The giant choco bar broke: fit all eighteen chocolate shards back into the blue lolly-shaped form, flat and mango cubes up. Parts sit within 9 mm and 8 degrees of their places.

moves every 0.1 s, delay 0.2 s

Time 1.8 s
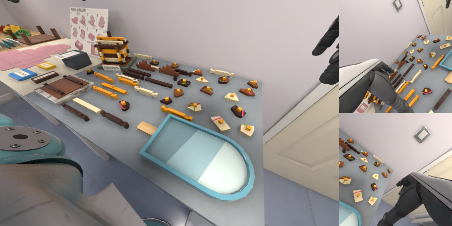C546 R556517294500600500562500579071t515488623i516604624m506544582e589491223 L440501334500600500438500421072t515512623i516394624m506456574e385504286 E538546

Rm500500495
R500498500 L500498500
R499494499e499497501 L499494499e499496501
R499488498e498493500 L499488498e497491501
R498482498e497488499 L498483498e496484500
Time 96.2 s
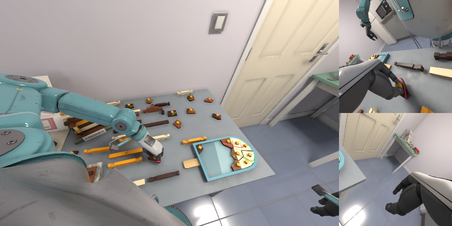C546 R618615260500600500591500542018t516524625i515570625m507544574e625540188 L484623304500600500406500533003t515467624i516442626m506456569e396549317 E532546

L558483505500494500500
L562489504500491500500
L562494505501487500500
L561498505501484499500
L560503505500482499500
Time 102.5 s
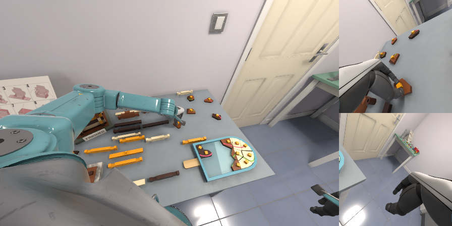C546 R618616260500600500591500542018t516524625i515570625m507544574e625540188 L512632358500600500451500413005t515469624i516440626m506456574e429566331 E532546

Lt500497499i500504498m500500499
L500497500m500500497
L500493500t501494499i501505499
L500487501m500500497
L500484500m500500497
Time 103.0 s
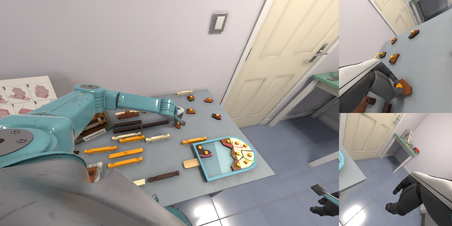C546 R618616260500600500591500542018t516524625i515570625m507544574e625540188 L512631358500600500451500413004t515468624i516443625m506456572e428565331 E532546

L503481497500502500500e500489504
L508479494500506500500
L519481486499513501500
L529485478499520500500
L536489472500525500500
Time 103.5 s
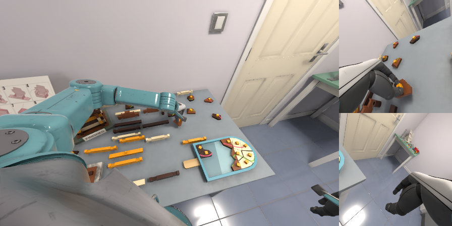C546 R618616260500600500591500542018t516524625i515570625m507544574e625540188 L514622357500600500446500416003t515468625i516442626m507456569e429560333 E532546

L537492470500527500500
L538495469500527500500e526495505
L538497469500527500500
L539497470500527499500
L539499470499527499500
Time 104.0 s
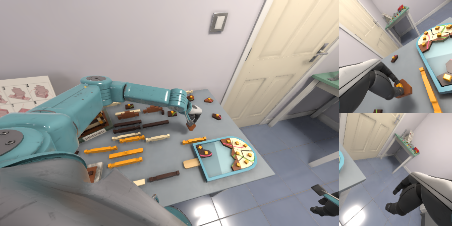C546 R618616260500600500591500542018t516524625i515570625m507544574e625540188 L533617341499600500414499449003t515468625i516442626m507456569e442559335 E532546

L538500470499527500500
L538501470500528500500
L538502470500528499500
L537503471500527499500e541498493
L533506474500523500500
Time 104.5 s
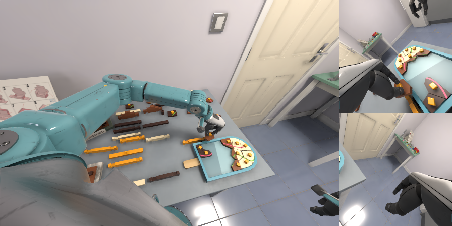C546 R618616260500600500591500542018t516524625i515570625m507544574e625540188 L554617325499600500400499497003t515468625i516442626m507456569e461559335 E532546

L527507478500519500500
L518507485500513499500
L510507492500508499500
L504505497
L501502499500501500500
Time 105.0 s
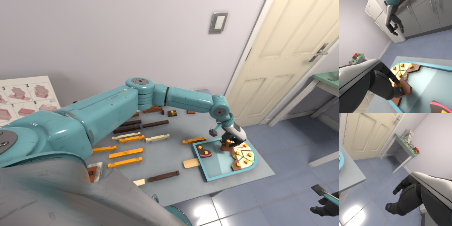C546 R618616260500600500591500542018t516524625i515570625m507544574e625540188 L568620314500600500405500531003t515468625i516442626m507456569e476561330 E532546

hold
hold
L500504500
L500508500501499500500
L500510500
L500509500
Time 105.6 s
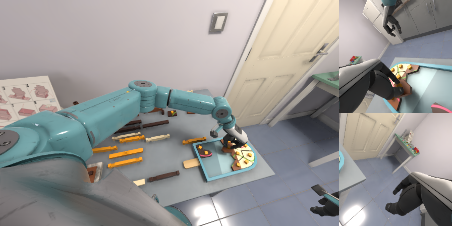C546 R618616260500600500591500542018t516524625i515570625m507544574e625540188 L569622314500600500406500533003t515468625i516442626m507456569e476562329 E532546

L500508500
L500508500
L502507501
L503505501
L504504501
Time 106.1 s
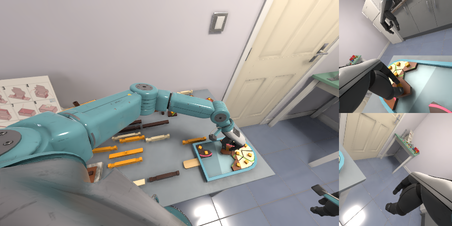C546 R618616260500600500591500542018t516524625i515570625m507544574e625540188 L569627314500600500405500532003t515468625i516442626m507456569e477564328 E532546

L503503500
L502502500
hold
hold
Lt500496499i500503499
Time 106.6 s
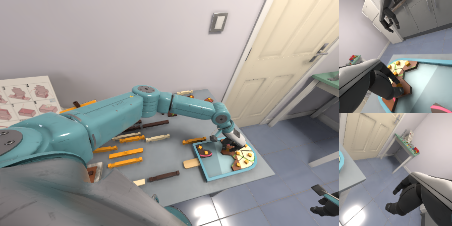C546 R618616260500600500591500542018t516524625i515570625m507544574e625540188 L570628314500600500405500532003t515468625i516443626m507456569e478565327 E532546

L500500500t500499500i500501500
L500499500t500501500i500499500
L500498501t500501500i500499500
L500492501t500502500i500498500
L498486502499499500500t500502500i500497500
L488481511499496500500t500505500i499493500m500500501
L476480521500491500500t500509499i499489499m500500502e473484515
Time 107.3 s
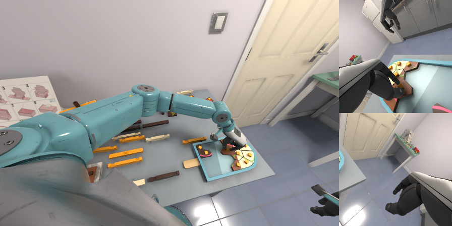C546 R618616260500600500591500542018t516524625i515570625m507544574e625540188 L570625314500600500405500532007t515470625i516441626m507456569e478564328 E532546

L465482532500487500500t500506499e461483518
L459486537500485500500t500502500m500500502
L456489540500484500500i500498500m500500502
L455490541500483500500m500500502
L455493541500483501500m500500502
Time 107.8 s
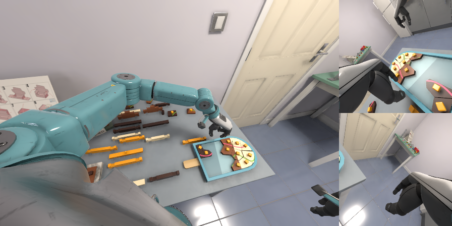C546 R618615260500600500591500542018t516524625i515570625m507544574e625540188 L552616330500600500400500509019t515477624i515430625m507456571e457557336 E532546

L455494541500483501500m500500502e457491501
L455495541500483500500e459490498
L455496541500483500500
L455497541500484500500
L455498541500484501500
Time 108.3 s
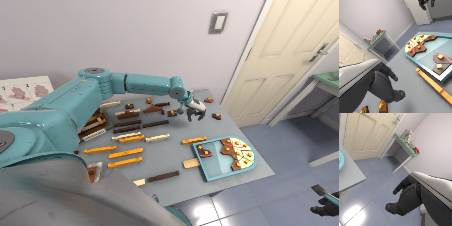C546 R618616260500600500591500542018t516524625i515570625m507544574e625540188 L528614352500600500403500478018t515476625i515430625m507456574e434553336 E532546

L455498541500483501500
L454498541500483500500
L454499541500483500500e476494492
L455501541500483500500e481494493
L455501542500483500500e485496494
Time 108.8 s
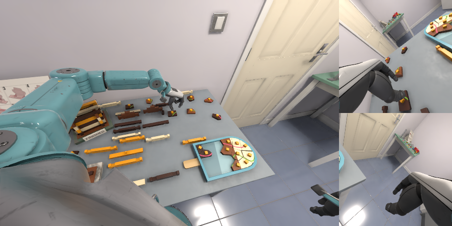C546 R618616260500600500591500542018t516524625i515570625m507544574e625540188 L504613374500600500414500449018t515476625i515430625m507456574e419551331 E532546

L455502541500483501500e489499495
L455504541500483501500e492499496
L455505541501483500500
L455507541501483500500
L456510540500484500500
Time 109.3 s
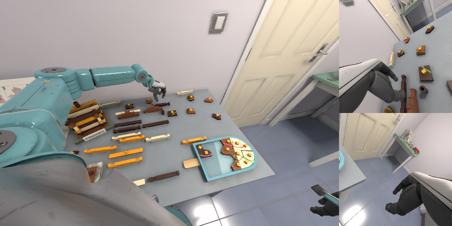C546 R618616260500600500591500542018t516524625i515570625m507544574e625540188 L480614396500600499434500425018t515476625i515430625m507456574e413550329 E532546

L461515535500486501500
L469517529501488501500
L480517518501492500500
L490514509501496500500
L497509503
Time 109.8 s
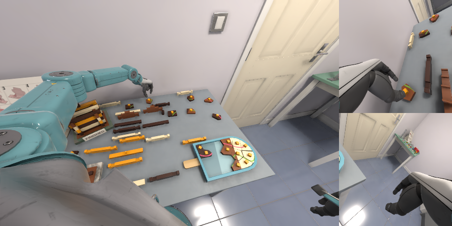C546 R618616260500600500591500542018t516524625i515570625m507544574e625540188 L462621412500600499453500412018t515476625i515430625m507456574e417554330 E532546

L500503501
hold
hold
L502508498t500494500i500505500
L503516497500501500500
L503519498t500494500i500505500
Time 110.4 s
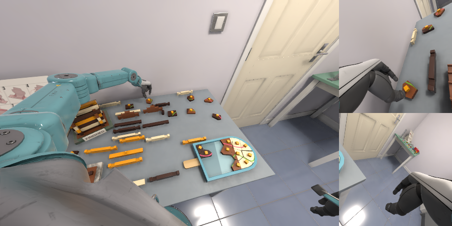C546 R618616260500600500591500542018t516524625i515570625m507544574e625540188 L461624413500600500454500411018t515476625i515430625m507456574e418556330 E532546

L501516499500501500500t500495500i500505500
L501511499t500495500i500505500
L500506500t500495500i500505500
L500503500t500495500i501505500
Lt500495500i501505500
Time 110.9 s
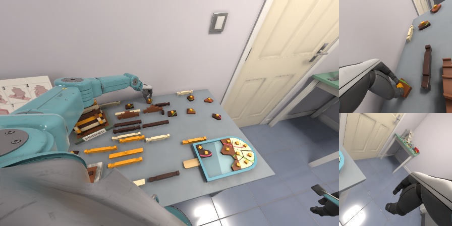C546 R618616260500600500591500542018t516524625i515570625m507544574e625540188 L462631412500600500453500412005t515467625i515438626m507456574e421559330 E532546

Lt500497499i500503499
L500500500t500496498i500504498m500500498
L500497500m500500497
L500493500m500500497
L500488500m500500497e496490501
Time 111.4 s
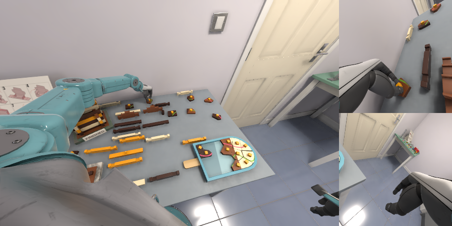C546 R618616260500600500591500542018t516524625i515570625m507544574e625540188 L462631412500600500453500412002t515465624i516440625m507456572e420559330 E532546

L500484500
L502477498
L506471493500501500500
L519468481500503500500
L531470468500505500500
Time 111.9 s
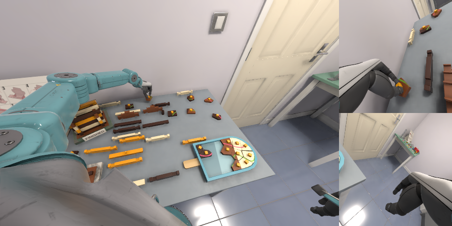C546 R618616260500600500591500542018t516524625i515570625m507544574e625540188 L463621411500600500452500412002t515465624i516440625m507456570e416553330 E532546

L540476459500506500500
L543483455499507500500
L546488453499507500500
L546492452499507500500e505496503
L547495452500507500500e511497506
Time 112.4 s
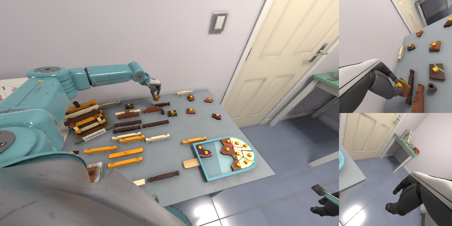C546 R618616260500600500591500542018t516524625i515570625m507544574e625540188 L483610390500600500443500418002t515465624i516440625m507456570e411549328 E532546

L547497452500507500500
L546499452499508500500
L546500452499508500500
L546501452499507500500
L547501452499507499500e534504511
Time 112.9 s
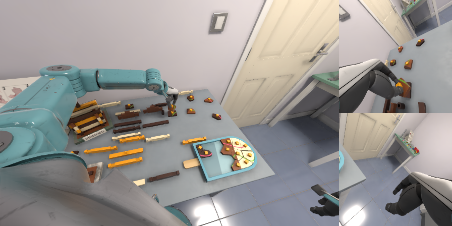C546 R618616260500600500591500542018t516524625i515570625m507544574e625540188 L508608365499600500433500426002t515465624i516440625m507456570e420550332 E532546

L547503452500507499500
L546504452500507500500
L546505452500507500500
L546505453500508500500
L546507453500508500500t501496499m500500499e551509498
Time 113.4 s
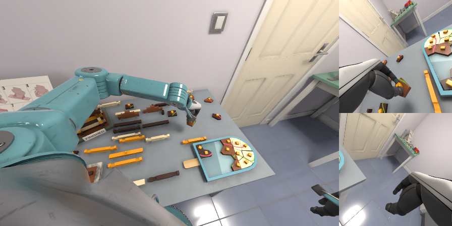C546 R618615260500600500591500542018t516524625i515570625m507544574e625540188 L532610339500600500424500435002t515465624i516440625m507456570e441554336 E532546

L545509453500507500500e553508494
L545510453500507499500e553510489
L544513453499507499500e551513485
L540514458500506500500e547513482
L534516465500505500500e539512482
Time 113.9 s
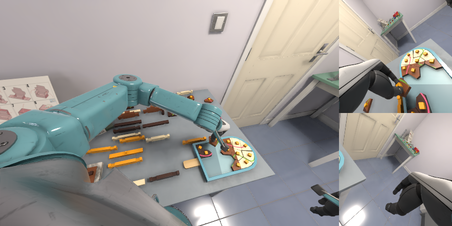C546 R618616260500600500591500542018t516524625i515570625m507544574e625540188 L556615314500600500416500446003t515466624i516440625m507456569e469560332 E532546

L523514477500504499500
L512512487
L504507495
hold
L500500500
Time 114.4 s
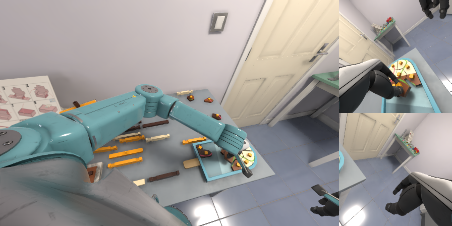C546 R618615260500600500591500542018t516524625i515570625m507544574e625540188 L567621303500600500413500450003t515466624i516440625m507456569e481564326 E532546

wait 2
L501503499500499501500
L501506498500498501500
L501508498
L500509500
L500509501
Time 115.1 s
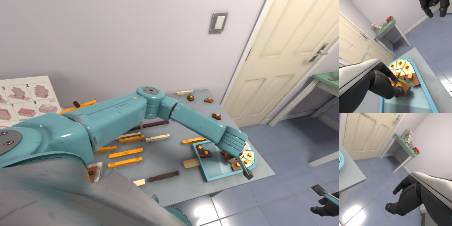C546 R618615260500600500591500542018t516524625i515570625m507544574e625540188 L567623303499600500414499449003t515466624i516440625m507456569e482566325 E532546

L500508500
L502506500500499500500
L503505501
L503504502500499500500
L503503502
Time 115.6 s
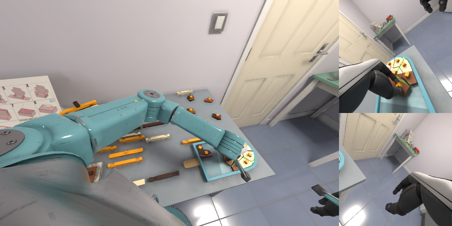C546 R618615260500600500591500542018t516524625i515570625m507544574e625540188 L568627303499600500414499448003t515466624i516440625m507456569e482568324 E532546

L502502501
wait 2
L500500500t501498500i500501500
L500499500t500501500i500501500
L500498500i500499500
L500497500t500502500i500498500
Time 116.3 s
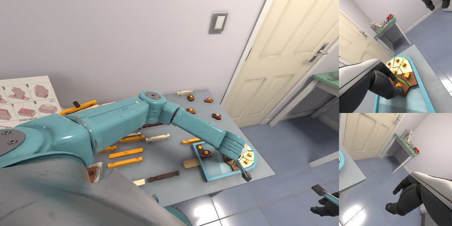C546 R618615260500600500591500542018t516524625i515570625m507544574e625540188 L569628303499600500415499448003t515466625i515440625m507456569e483568323 E532546

L500492500t500502500i500497500
L499487503500499500500t500503500i500497500
L493483517500498500500t500508500i500492500m500500502
L487483532500497500500m500501503e480485515
L481486547500496500500m500501504e472484518
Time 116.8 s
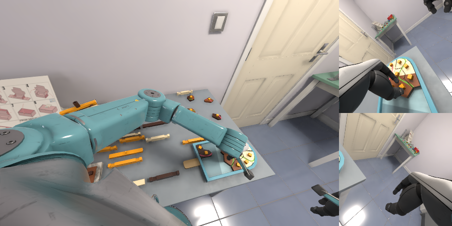C546 R618616260500600500591500542018t516524625i515570625m507544574e625540188 L568623306499600500415499447010t515471625i516435625m507456569e481566326 E532546

L477491555500495500500m499500502e467487517
L475495560500495500500t500501500m499500502e465490515
L475496560500495500500e467491512
L475497560500495500500e470492509
L476498560500495500500e474493507
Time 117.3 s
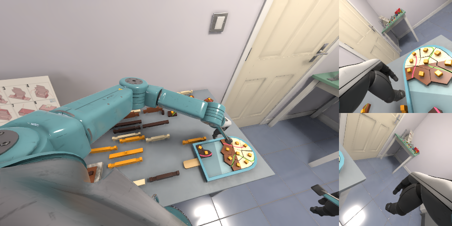C546 R618616260500600500591500542018t516524625i515570625m507544574e625540188 L556619334500600500420500440017t515476625i516430625m506457573e465560334 E532546

L476500560501495500500e478494505
L475502560501495500500e482496503
L475503560500495499500e487497502
L476504559500495499500
L478506553501495500500
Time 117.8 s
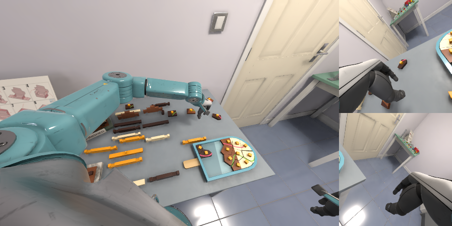C546 R618616260500600500591500542018t516524625i515570625m507544574e625540188 L543619366500600500426500433017t515476625i516430625m506457573e454557336 E532546

L482508544501496500500
L488509530500497500500
L493509517
L497505508501499500500
hold
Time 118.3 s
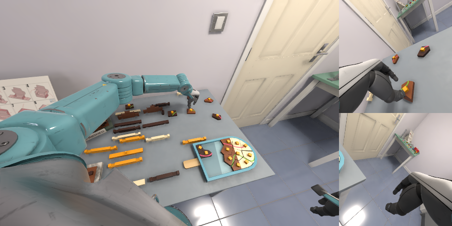C546 R618616260500600500591500542018t516524625i515570625m507544574e625540188 L535623386500600499430500428017t515476625i516430625m506457573e455558336 E532546

L500500500
hold
hold
L502509498499501500500t500494500i499505500
L503517496499502501500
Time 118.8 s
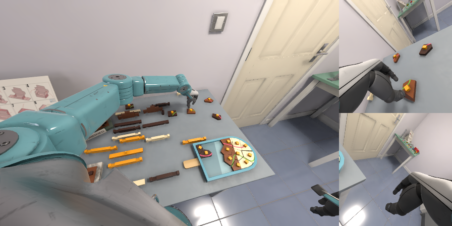C546 R618616260500600500591500542018t516524625i515570625m507544574e625540188 L534623387500600501430501428017t515476625i516430625m506457573e455559335 E532546

L503520496500502501500t500494500i500505500
L502517498t500495500i500506500m500499501
L501511499t500496500i500506500
L500506499t500495500i500506500
Lt500495500i501506500
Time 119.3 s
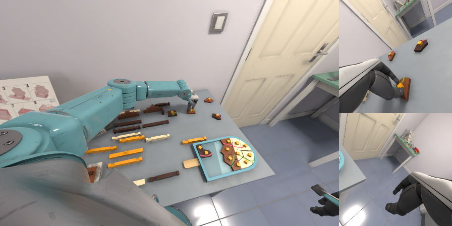C546 R618616260500600500591500542018t516524625i515570625m507544574e625540188 L536631385500600500429500430006t515468625i515438626m506456574e458563334 E532546

Lt500499500i500502500
Lt500496498i501505498m500500498
Lm500500497
L500498500t500493498i501506498m500500497
L500493500t500494499m500500497
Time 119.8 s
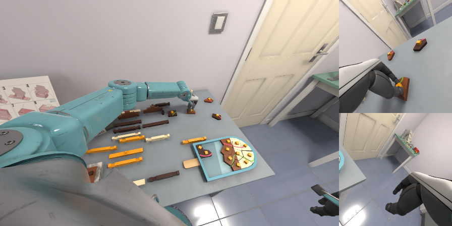C546 R618616260500600500591500542018t516524625i515570625m507544574e625540188 L535632385499600500429500430003t515466624i516441625m506456573e458563334 E532546

L500487500
L501484499t501494499m500500497e496489504
L502480495
L503478487
L508480470499498500500
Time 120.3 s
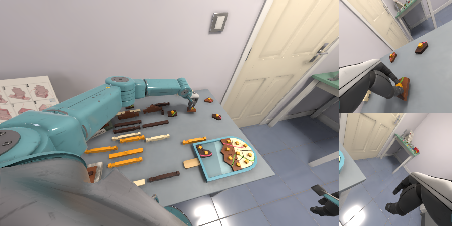C546 R618615260500600500591500542018t516524625i515570625m507544574e625540188 L536625385500600500429500430003t515466625i516441626m506456569e456559335 E532546

L513485453499497500500
L515490443500496500500
L516493440500496500500
L516495439500496500500e511502498
L517497439499496500500e518502497
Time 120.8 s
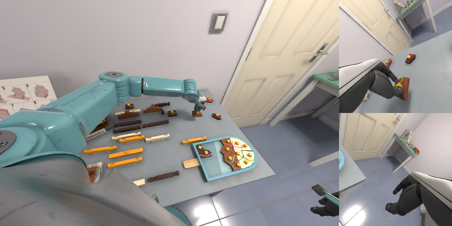C546 R618615260500600500591500542018t516524625i515570625m507544574e625540188 L542618361500600500433500426003t515466625i516441626m506456568e453557336 E532546

L516498439499496500500e523505496
L516500438499496500500e528508494
L516500438500496500500
L517501439500496500500
L517502439500496500500
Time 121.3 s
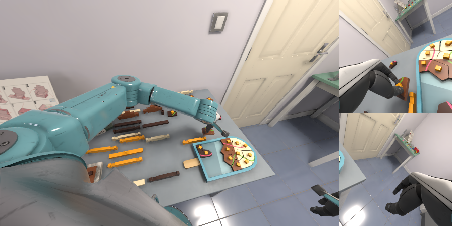C546 R618615260500600500591500542018t516524625i515570625m507544574e625540188 L550617328500600500439500421003t515466625i516441626m506456568e466560333 E532546

L516504440500496501500e541511479
L514505446500496501500e538510478
L512507455499497500500e531510478
L508508469499498500500
L504508483
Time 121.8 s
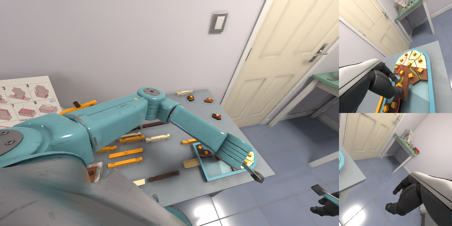C546 R618616260500600500591500542018t516524625i515570625m507544574e625540188 L558619299500600500444500417003t515466625i516441626m506456568e485567323 E532546

L502505493
hold
L500500500
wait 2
L500504501501498500500
L500508501501496500500
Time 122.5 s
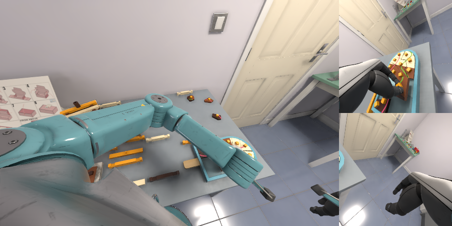C546 R618616260500600500591500542018t516524625i515570625m507544574e625540188 L560621295500600499445499417003t515466625i516441626m506456568e488569320 E532546

L500510500500496500500
L500509500
L500508500
L500508500
L501507499
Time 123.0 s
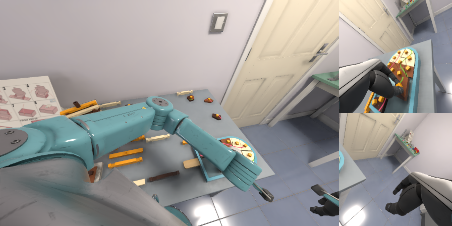C546 R618616260500600500591500542018t516524625i515570625m507544574e625540188 L560626295500600500449500414003t515466625i516441626m506456568e489572318 E532546

L503506497
L504504497
L503503498
hold
L501501499
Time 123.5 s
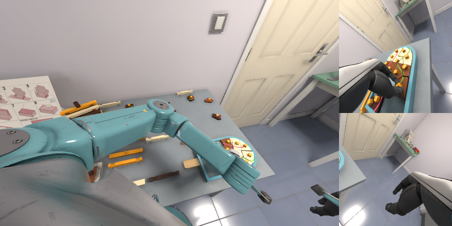C546 R618616260500600500591500542018t516524625i515570625m507544574e625540188 L561629294500600500449500414002t515466625i516441626m506456568e490573317 E532546

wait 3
Lt501497499i500503499
L500500500t500501500i500501500
L500499500i500499500
L500497500t500502500i500498500
L500492500t500502500i500497500
L497486502t500503500
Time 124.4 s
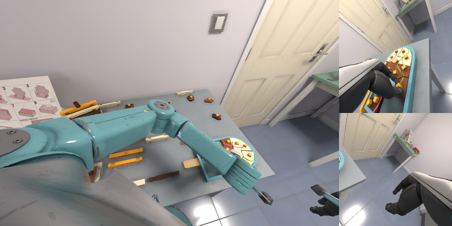C546 R618616260500600500591500542018t516524625i515570625m507544574e625540188 L561628294500600500449500414005t515467625i516439626m506456568e490573316 E532546

L486481510500499500500t500508500i499492500m500500502e490489514
L474479521500498500500t500508500i499492500e478486522
L462481531500496500500m500500502e464487528
L453484537500496500500m500500502e453489528
L450487539500496500500m500500502e446489526
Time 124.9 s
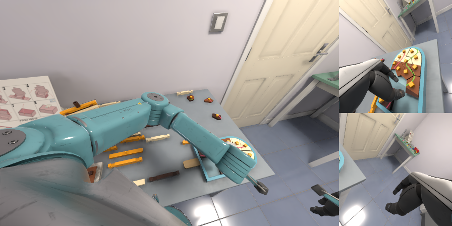C546 R618616260500600500591500542018t516524625i515570625m507544574e625540188 L551619301500600500451500413018t515476625i515431626m506456570e481568325 E532546

L449489539500495501500m500500502e442488521
L449491540500495501500m500500502e440488515
L449492540500495500500e437485510
L449493540500496500500e436484504
L449494540500496501500m500501501e435484498
